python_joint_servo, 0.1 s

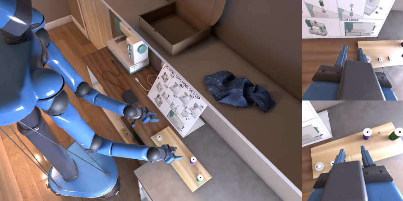R joints 34 8 85 30 -57 -44, 576 -437 866, 71 3 -70, 3 -100 0, 50. L joints -50 24 68 -36 -63 56, 556 -178 901, 71 -3 -71, -5 -100 0, 33. Torso joints 737. Base. Camera 200 -889 2168, 25 54 -81, 91 -42 0
right.servo_j([0.590, 0.140, 1.475, 0.519, -0.994, -0.771])
right.gripper.move(0.050)
left.servo_j([-0.879, 0.418, 1.189, -0.625, -1.102, 0.969])
left.gripper.move(0.033)
torso.move(0.737)
base.move(0.000, 0.000, 0.000)

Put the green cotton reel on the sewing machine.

right.servo_j([0.585, 0.135, 1.483, 0.514, -0.994, -0.765])
left.servo_j([-0.876, 0.413, 1.199, -0.622, -1.103, 0.966])
base.move(0.001, -0.029, -0.011)
